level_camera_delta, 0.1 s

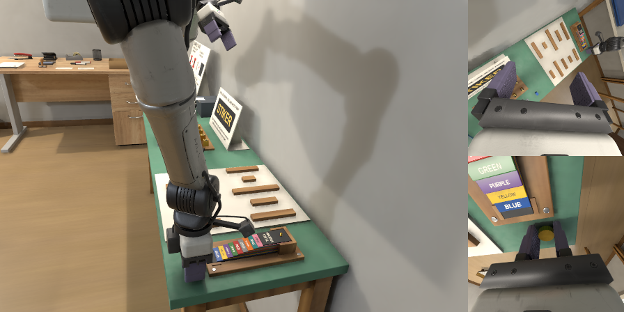R -52 464 466, 0 100 0, 29 0 -96, 27. L -29 94 1048, 45 74 -50, -44 -30 -84, 94. Base. Camera 465, 3 42 91, 100 -6 0

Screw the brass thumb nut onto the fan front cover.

R500500500500500500488
